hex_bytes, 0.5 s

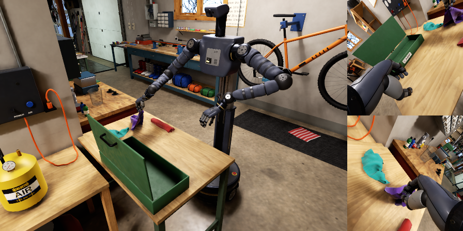R -287 746 1525, -5 100 2, -92 -5 38, 0, tips 16 46 121, 20 60 126, 4 57 125, -13 52 122, -27 54 109. L 198 689 1187, -15 99 0, 96 14 25, 36, tips 14 -21 125, 21 -72 125, 4 -73 125, -13 -73 121, -27 -75 109. Base. Camera 926, -1 46 89, 100 2 0

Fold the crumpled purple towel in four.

8747A753569D8695F2FFF8008008008008008008008008008008008008008008008008008008008008009F0800800800800800800800800800800800800800800800800800800
